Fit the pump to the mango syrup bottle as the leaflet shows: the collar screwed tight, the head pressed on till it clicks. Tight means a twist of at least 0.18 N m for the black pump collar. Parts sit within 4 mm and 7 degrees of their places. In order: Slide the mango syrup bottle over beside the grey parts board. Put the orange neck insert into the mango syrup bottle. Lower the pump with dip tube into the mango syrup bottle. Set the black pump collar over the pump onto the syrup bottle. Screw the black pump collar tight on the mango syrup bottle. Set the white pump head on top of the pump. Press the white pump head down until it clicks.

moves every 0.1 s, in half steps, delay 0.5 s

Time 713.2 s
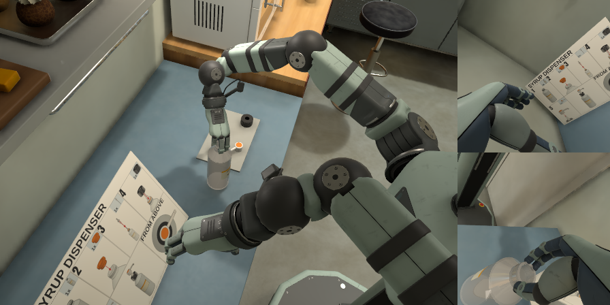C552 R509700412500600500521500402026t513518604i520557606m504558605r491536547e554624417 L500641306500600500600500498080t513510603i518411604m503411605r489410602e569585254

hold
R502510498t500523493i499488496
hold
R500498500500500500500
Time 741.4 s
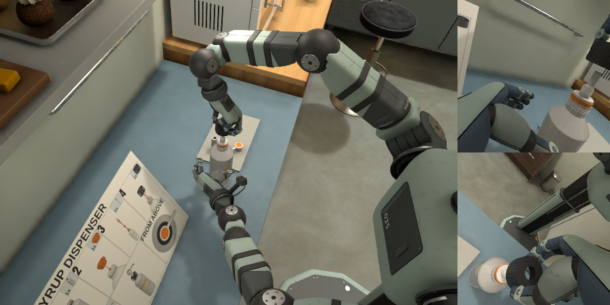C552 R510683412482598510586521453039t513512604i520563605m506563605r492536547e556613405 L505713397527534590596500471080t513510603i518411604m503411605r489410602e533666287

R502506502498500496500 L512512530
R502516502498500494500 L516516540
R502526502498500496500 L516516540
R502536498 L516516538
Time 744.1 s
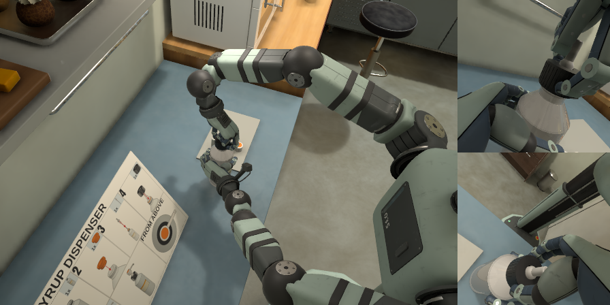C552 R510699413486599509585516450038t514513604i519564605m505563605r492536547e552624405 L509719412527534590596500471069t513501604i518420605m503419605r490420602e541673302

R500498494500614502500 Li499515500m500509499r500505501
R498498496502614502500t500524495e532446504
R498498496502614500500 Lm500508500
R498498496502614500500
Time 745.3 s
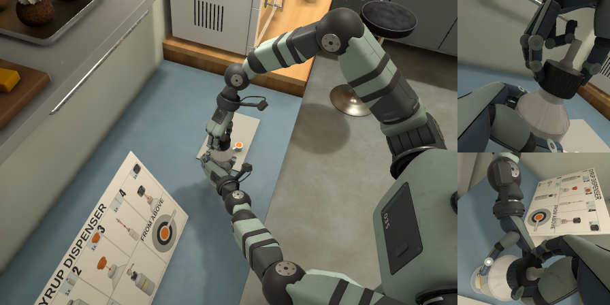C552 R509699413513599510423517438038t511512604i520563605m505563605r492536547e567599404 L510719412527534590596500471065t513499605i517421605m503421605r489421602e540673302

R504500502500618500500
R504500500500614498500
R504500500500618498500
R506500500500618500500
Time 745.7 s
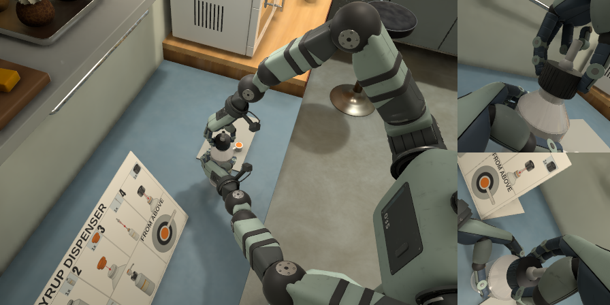C552 R509699413516599497403516515038t511512604i520563605m505563605r492536547e568593393 L510719412527534590596500471065t513499605i517421605m503421605r489421602e541673302

R506498498500618500500
R506498498500614500500
R506500496500616500500
R506500496500618500500
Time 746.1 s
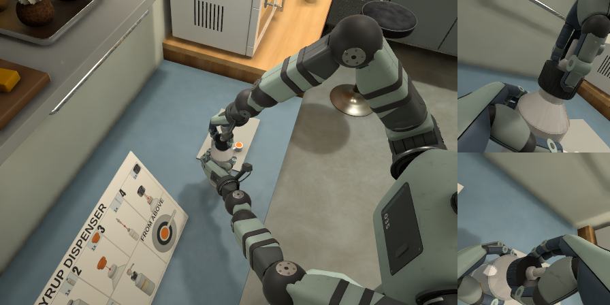C552 R509699414509599486446516582038t512512604i520563605m505563605r492536547e563595382 L510719412527534590596500471065t513499605i517421605m503421605r489421602e541673302

R504498494500618500500
R504498494500614500500
R504498494500614500500
R504498494500610500500
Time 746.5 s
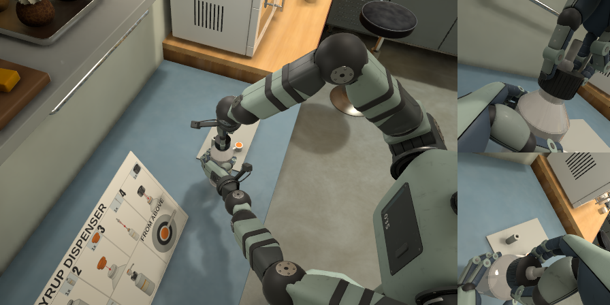C552 R510700414495599484525516595038t512512604i520563605m505563605r492536547e557602380 L510719412527535590596500471065t513499605i517421605m503421605r489421602e541673302

R502498494500590500500
R502498494500564502500
R502498494500534502500
hold
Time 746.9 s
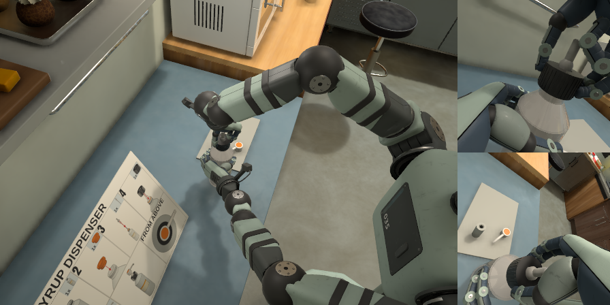C552 R510700414485599494589516543038t512512604i520563605m505563605r492536547e551613387 L509719412527535590596500471065t513499605i517421605m503421605r489421602e541673302

hold
Rt502519497i499490498m500491498
R502498498500498500500t501506500i500497500m500497500
R502498498500496500500t500499500i500501500m500501500
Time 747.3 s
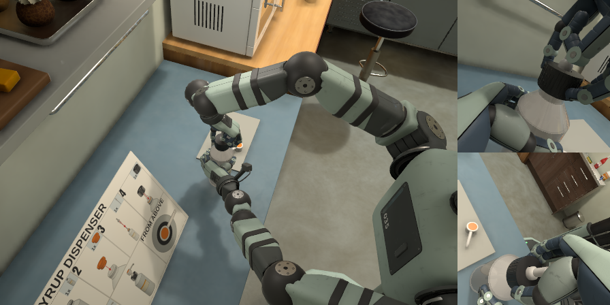C552 R510700413484599503598517486038t513512604i520563605m505563605r492536547e549619393 L509719412527535590596500471065t513499605i517421605m503421605r489421602e540673302

R502498498500492502500
R502498500500474502500
R504498500500450500500t499499500i499500500m500501500
R504498500500420500500t499497500i500502500m500503500
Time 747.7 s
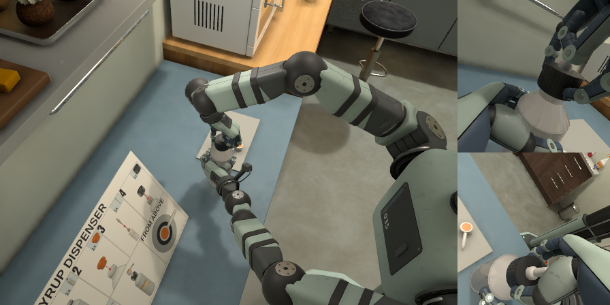C552 R510700413484599503598516485039t513512604i520564605m505563605r492536547e549619392 L509719412527535590596500471065t513499605i517421605m503421605r489421602e540673302

R502500502500396500500t499494500i500506500m500507500r500499502
R500498502500386502500t500495500i501508500m500508500r500499504
R500498502500384500500t500498500i500505500m501505500r500498505
R500498502500384500500i500501500r500499505
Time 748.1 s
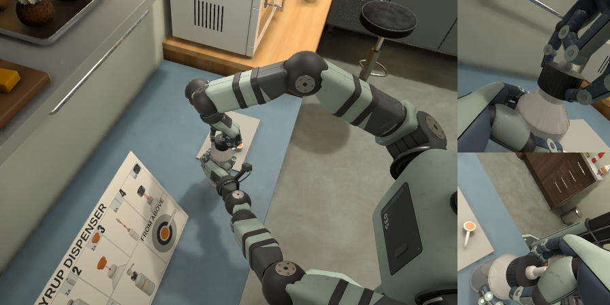C552 R510700413483599500599517498042t513510604i520566605m505565605r492536547e550617390 L510719412527535590596500471065t513499605i517421605m503421605r489421602e541673302

R500498500500384500500r500500504e528456474
R498498500498386500500
R498498498498384500500 Lt500475499r501503500
R496498498498386502500r500500501
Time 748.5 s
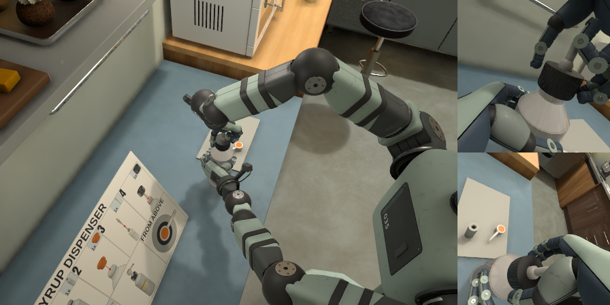C552 R510700414487599489573517566055t513505604i520573605m505572605r492535550e554607383 L510719412527534590596500471065t513499605i517421605m503421605r489421602e541673302

R496498496500386502500
R498498496500382502500
R498498496500384500500
R498498494498384500500
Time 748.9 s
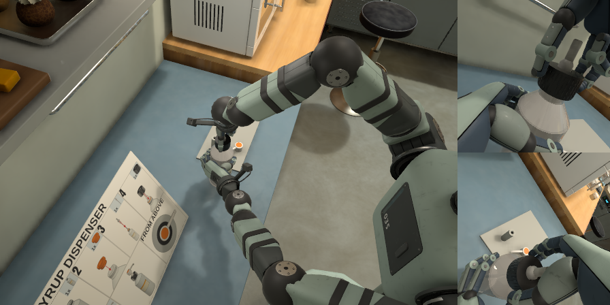C552 R510700414501599483499517599055t513506604i520573605m506573605r492534555e560598380 L510719412527535590596500471065t513499605i517421605m503421605r489421602e541673302

R500498494498384502500
R500498494500382502500
R502498492500384500500
R502498492500382500500
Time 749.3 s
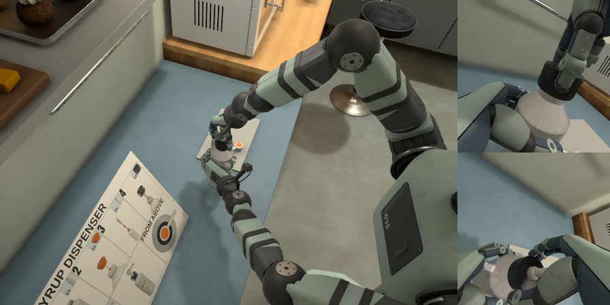C552 R509700414513599489426517565055t513506604i520573605m506573605r492534555e566593388 L510719412527534590596500471065t513499605i517421605m503421605r490421602e541673302

R504498494498382502500
R504498494498384502500
R506498494500384500500
R506498494500382500500
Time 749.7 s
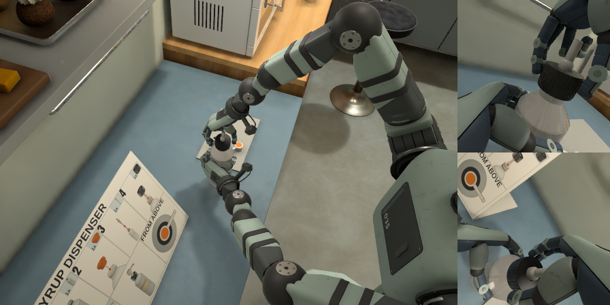C552 R509700413517599502402517489055t513506604i520573605m506573605r492534555e568596401 L510719412527535590596500471065t513499605i517421605m503421605r490421602e541673302

R506498496500382500500
R508498498500384500500
R508498500500386500500
R508498500498384500500
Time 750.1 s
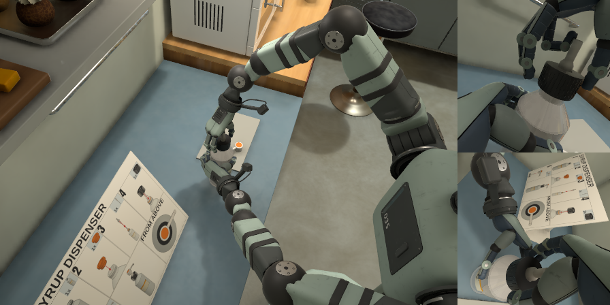C552 R509700413509599513444516419055t513506604i520573605m506573605r492534555e564605407 L510719412527535590596500471065t513499605i517421605m503421605r490421602e540673302

R506500500500390500500
R506500500500410500500
R506498498500436500500
R506498498500466500500
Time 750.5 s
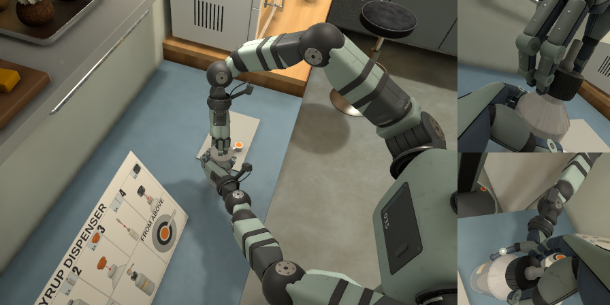C552 R510700413496599516524517404055t513506604i520573605m506573605r492534555e556617408 L510719412527535590596500471065t513499605i517421605m503421605r490421602e540673302

hold
hold
Rt500502500i500498500m500498500
R504498496500504500500t500505500i500495500m500495500
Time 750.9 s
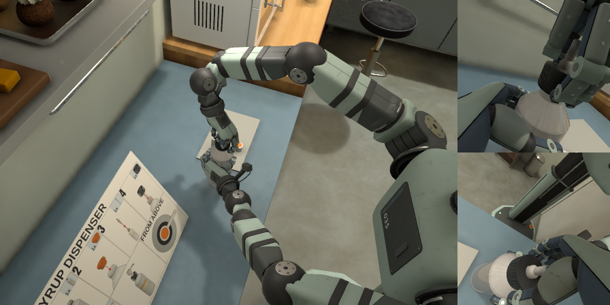C552 R510700413486599509582517445055t513506604i520573605m506573605r492534555e552624404 L510719412527534590596500471065t513499605i517421605m503421605r490421602e540673302

Rt500505500 Li500514501r499504500
R502498496500504500500t500505500i500495500m500495500
Rt500505500i500495500m500495500
R504498498500508500500i500495500m500495500
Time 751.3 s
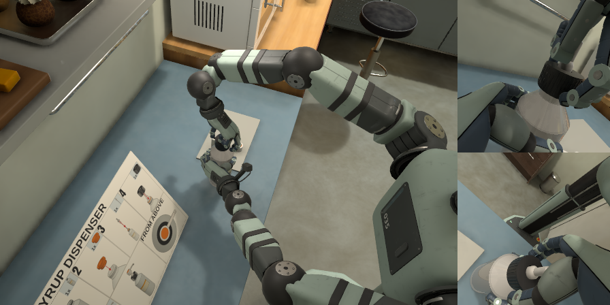C552 R510700413485599508586517452055t513506604i520573605m506573605r492534555e551624404 L510719412527535590596500471065t513499605i517421605m503421605r490421602e540673302

R504498496502526500500t500499500i501500500m500495500
R502498496502552500500t501508499i500496499m500497499r500500499
R502500496500580500500t502518497i499492499m499493498r500500497
R500500496500602502500t503526494i498488498m499489496
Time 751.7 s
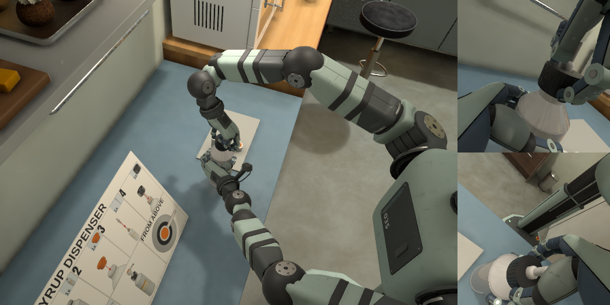C552 R510700413486599508585516450044t513511604i520567605m506567605r492534555e551624404 L510719412527534590596500471065t513499605i518421605m503421605r489421602e540673302

R500498494502612500500r500500498
R498498494502616500500t503526494i499487498m500488497r500500498
R498498496500614500500r500500498
R498498496500616502500r500500498
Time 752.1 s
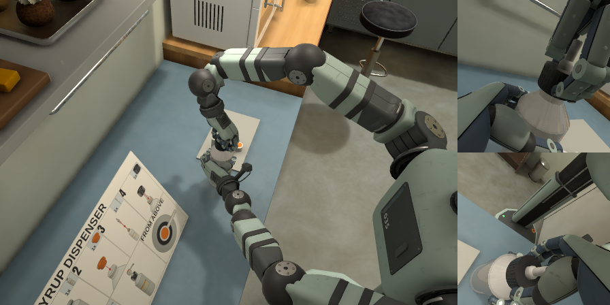C552 R510700413489599512569516430041t512512604i520565605m506565605r492534555e554621407 L510719412527534590596500471065t513499605i518421606m503421605r489421602e541673302

R498500498502614500500r500500498
R498500498502614500500
R498500500502616500500t503526494r500501498 L502498498
R500500500502616500500
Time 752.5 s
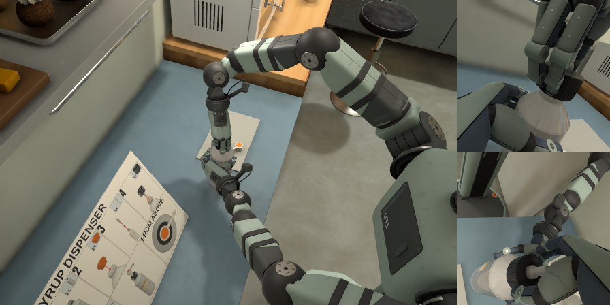C552 R509700413501599517496517401039t512513604i520564605m505564605r492534552e560610408 L510719412527534590596500471065t512499605i518422606m503421605r489421602e540673302

R500500500502614500500
R502500500502616498500r500501498
R502500500502616498500
R502500500502618498500
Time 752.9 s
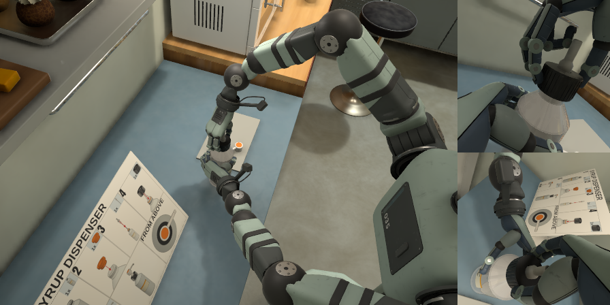C552 R509700413513599510424516438038t512512604i520564605m505563605r492534549e566599404 L510718412527534590596500471065t512499605i518422606m503421605r489421602e540673302

R502500500502616500500
R504500500502616500500
R504500500500616498500
R504500498500616498500
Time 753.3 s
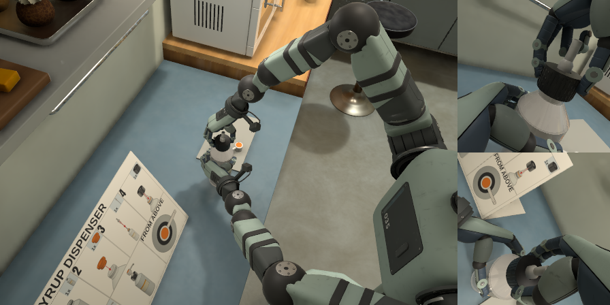C552 R509700414516599497403517515039t512513604i520564605m505563605r492536547e567594393 L510719412527534590596500471065t512499605i518421606m503421605r489421602e540673302

R504500498500616500500 Lt501475498i499515500r501505500
R504500496502618500500
R504500496500616500500
R504500494500618500500
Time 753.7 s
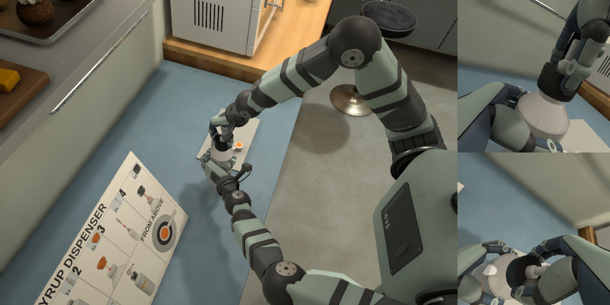C552 R510700414508599486446516583038t512513604i520564605m505563605r492536547e563595382 L510719412527534590596500471065t513499605i518421606m503421605r489421602e541673302

R504500494500616500500t505526493
R504500494498618500500
R502500494498616500500
R502500494498612500500
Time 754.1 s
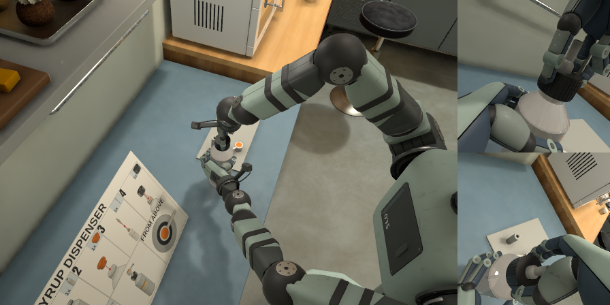C552 R510700414495599485526516595038t512513604i520564605m505563605r492536547e556603380 L510719412527534590596500471065t513499605i517421605m503421605r489421602e541673302

R500500494498590500500
R500498494500566500500
R502498496500536500500
R502498498498512502500
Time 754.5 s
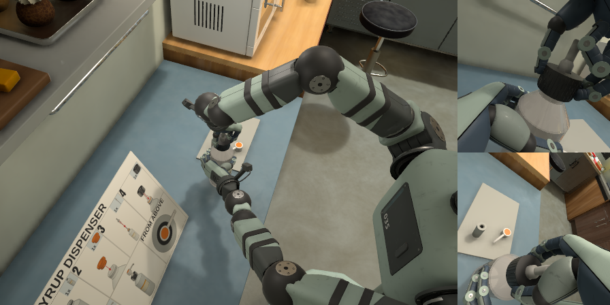C552 R510700414485599493588517544038t513513604i520564605m505564605r492536547e551613387 L510719412527534590596500471065t513499605i517421605m503421605r489421602e541673302

Rt502522496i498489498m500491498
Rt502519496i498490498m500492498
Rt501514498i499493499m500494499
Rt501505500i500497500m500498500
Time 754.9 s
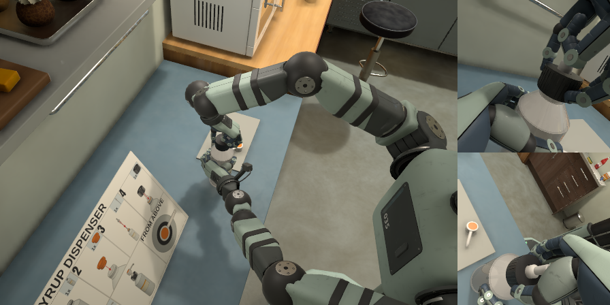C552 R510700413485599503598516487038t514513604i520564605m505564605r492536547e549619392 L510719412527535590596500471065t513499604i517422605m503421605r490421602e540673302

R502498498500498500500t501500500i501500500m500500499
R502498498500496500500i501501500m500501500
R502500498500492502500t500500499i500501500
R504500498500474502500i500501500m500501500
R504498500500448500500t500498500i500503500m500503500
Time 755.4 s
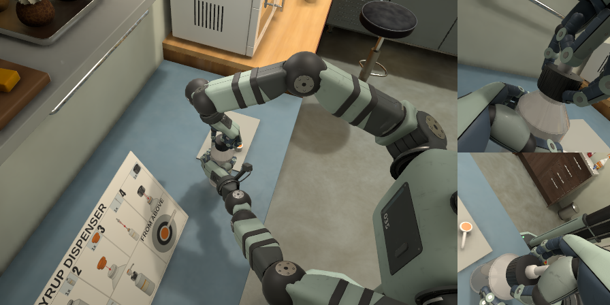C552 R510700413484599502598516485039t513512604i520565605m505564605r492536547e549619393 L510719412527535590596500471065t513499604i517422605m503421605r490421602e541673302

R502496500500418500500t500494500i500506500m500507500r500499502
R502498500500398502500i500506500m500507500r500498505
R502498502500388502500t499497500m500504500r500498505
R502498502500386500500i500501500r500499505
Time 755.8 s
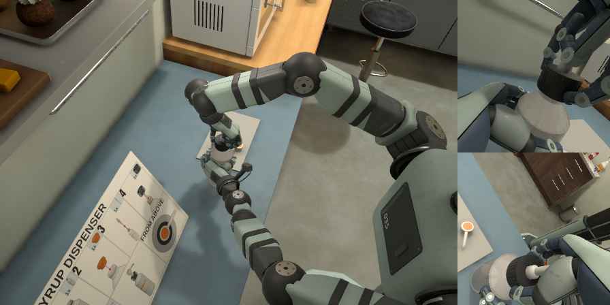C552 R510701413484599501598516489043t513511604i520566606m505566605r492536547e549618392 L510719412527534590596500471065t513499604i517422605m503421605r490421602e540673302

R500498502500384500500r500500504
R498498500500384500500r500500503e526456472
R496498500500384502500
R496498498500384502500r500500501
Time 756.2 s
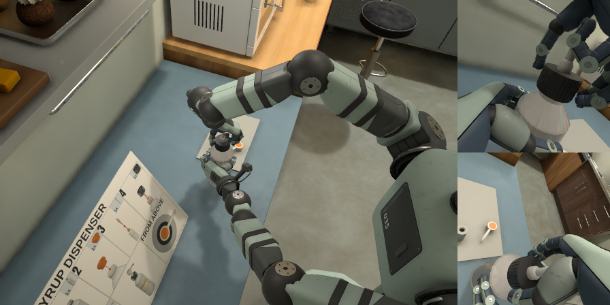C552 R510701413485599492586517549054t513506604i520572606m505572605r492534550e552610385 L510719412527534590596500471065t513499604i517422605m503421605r490421602e540673302

R498498496498386500500
R498498496498386500500
R498498496500382502500
R498498496500384502500
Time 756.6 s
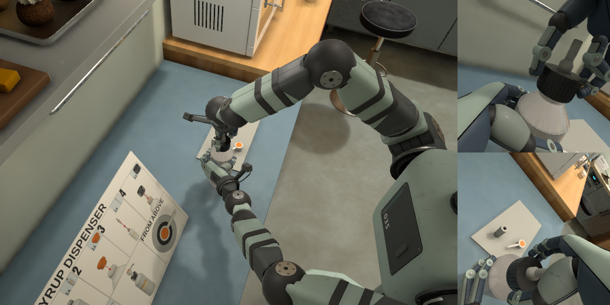C552 R510701414497599484520516597055t513505604i520573606m505573605r492534555e558600380 L510719412527535590596500471065t513499604i517422605m503421605r490421602e541673302

R498498494500382500500
R498498494500382500500
R500498494498384502500
R502498492498384500500
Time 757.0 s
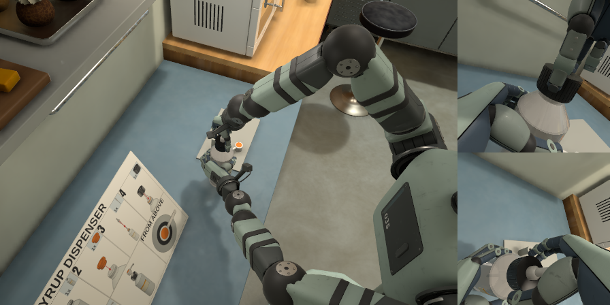C552 R509701414510599486442517580055t513505604i520573606m505573605r492534555e564594385 L510719412527534590596500471065t513499604i517422605m503421605r490421602e541673302

R502498492500384500500
R504498492500384502500
R506498494498382502500
R506498496498382500500
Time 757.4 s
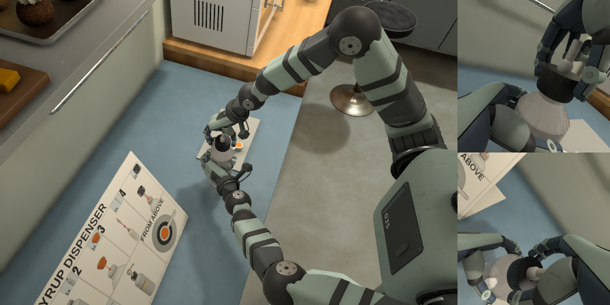C552 R509701413517599499402517509055t513505604i520573606m505573605r492534555e568595398 L510719412527535590596500471065t513499604i517422605m503421605r490421602e541673302

R506498496500382500500
R506498496500384500500
R508498496500382500500
R508498498500384500500
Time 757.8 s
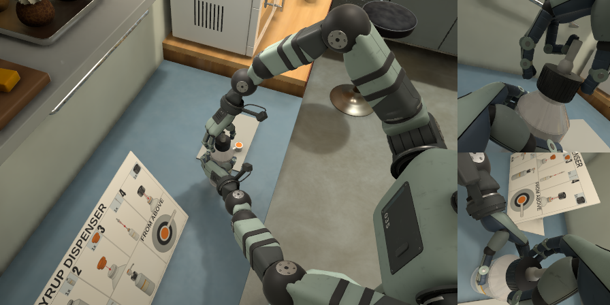C552 R509701413512599511427517433055t513505604i520573606m505573605r492534555e565602406 L510719412527534590596500471065t513499604i517422605m503421605r490421602e541673302

R508498500500386500500
R506498500500390500500
R506498500500412500500
R506498498500436500500
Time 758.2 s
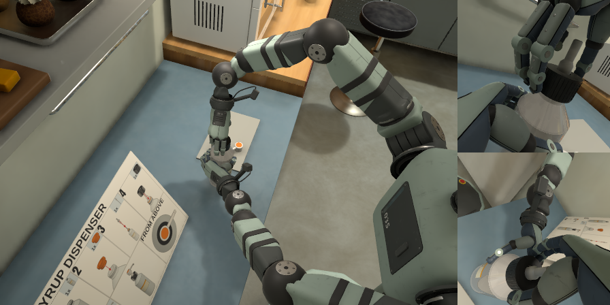C552 R509700413500599517504517401055t513505604i520573606m505573605r492534555e558614408 L510719412527534590596500471065t513499604i517422605m503421605r490421602e541673302

R506500498500466500500
R504500498500488500500
hold
hold
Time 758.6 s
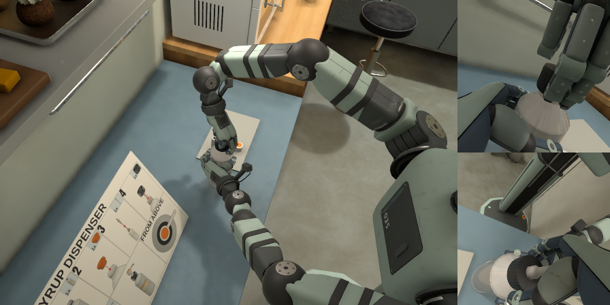C552 R510700413488599511574517435055t513505604i520573606m505573605r492534555e552623405 L510719412527534590596500471065t513499604i517422605m503421605r490421602e541673302

R504498496500502500500t500503501m500498500
R504498496500504500500t500507501i500496500m500495500
Rt500506500m500495500
R504498496500504500500i500496500m500495500
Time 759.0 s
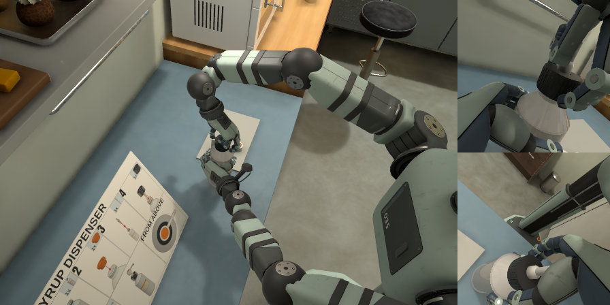C552 R510700413485599508587517453055t513505604i520573606m505573605r492534555e551625404 L510719412527535590596500471065t513499604i517422605m503421605r490421602e541673302

Rt500503500i500496500m500495500
R504498496500508500500t500504500i500495500m500495500
R504498496500526500500t500499500i500495500m500500499
R502498496502550500500t500501500i500499500m500499500
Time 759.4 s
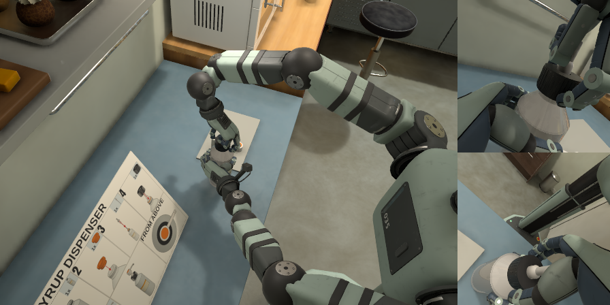C552 R510700413486599508586517451048t513510605i520571606m505570605r492534555e551625404 L510719412527534590596500471065t513499604i517422605m503421605r490421602e541673302

R502498496502580500500t501511499i499496499m500495499r500500499
R500498494500602500500t502520497i499492499m500490498r500500497
R500498494500612502500t503525494i498488498m500487496
R498498494502614502500t502521495i499490498m500489497r500500498
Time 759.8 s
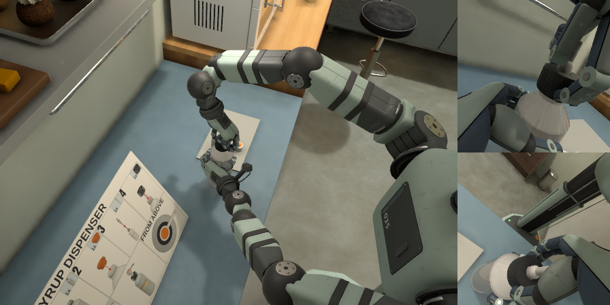C552 R510700413486599509583516447042t512512605i520566606m505566606r492534555e552624405 L510719412527534590596500471065t513499604i517422605m503421605r490421602e541673302

R498498494502612500500t502516497i499493499m500492498r500500498
R496498496500612500500r500500498
R496498500500614500500r500500498
R498500500502614500500t502518497r500500498
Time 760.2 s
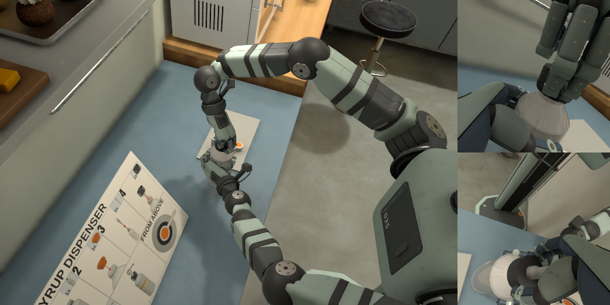C552 R510701413494599515537516408039t512513605i520565605m505565605r492534553e557616408 L510719412527534590596500471065t513499604i517422605m503421605r490421602e541673302

R498500500502616500500r500500498
R500498500502614500500t502519496i498492499m499491498r500501498
R500498502502612500500t502522495i498491498m499490497
R500500502502612500500t502523494i498490498m500489497r500501499
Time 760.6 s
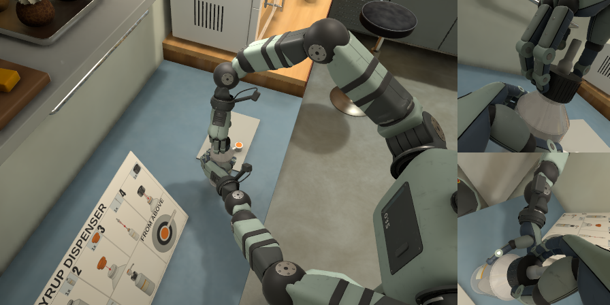C552 R509701413507599514458516411039t513513605i521564605m505565605r492534551e563605407 L509718412527534590596500471065t513499604i517422605m503421605r490422602e540673302

R500500502502614500500i499490498r500501499
R502498502502610500500t502523495
R502498502502588500500t502524494i499490498r500501499
R502498502500568500500
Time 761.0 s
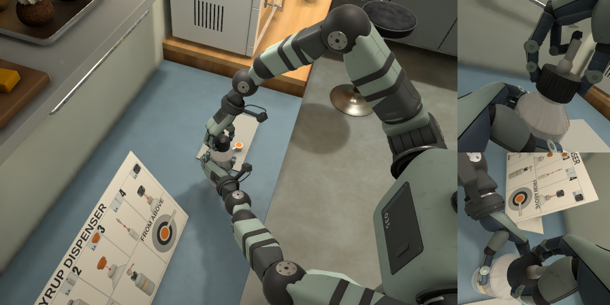C552 R509701413516599504406517471039t513513604i520565605m505565605r492534548e567596400 L510719412527534590596500471065t513499604i517422605m503421605r489421602e541673302

R502498500500556500500
R502498500500552500500
R502498500500550500500
R504498500500550498500
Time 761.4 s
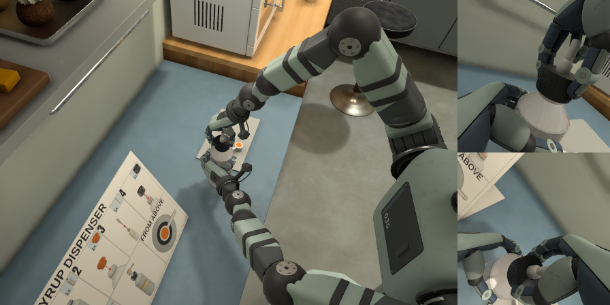C552 R509701413514599492413516546038t513513604i520564605m505564605r492536547e565594388 L510719412527534590596500471065t513499604i517422605m503421605r489422602e541673302

R504498500500550498500
R504498498500552500500
R504498498502552500500
R504498498502550500500
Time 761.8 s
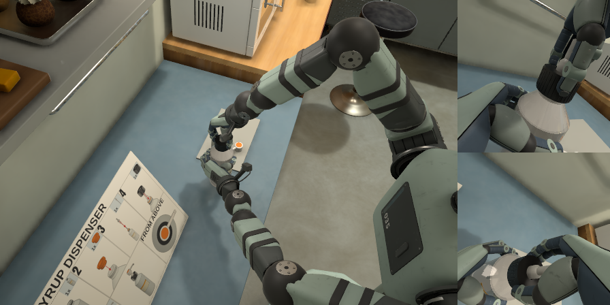C552 R509701414510599487438516577038t512513604i520564605m505564605r492536547e563595383 L510719412527534590596500471065t513499604i517421605m503421605r489422602e541673302

R502498498500550500500 Li501514501r499505501
R504498498500550500500
R504498498500550500500
R504498498500552500500
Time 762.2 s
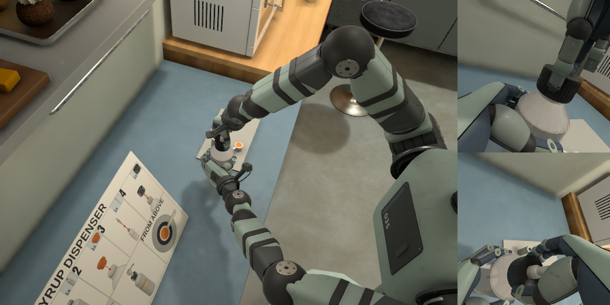C552 R509701414505599484471517594038t512514604i521564605m505564605r492536547e561597380 L510719412527534590596500471065t513499604i517422605m503421605r489422602e541673302

R504498498500552500500 Lt499475499r500504500
R504498498500550500500
R504498498500550500500
R504498498500550500500
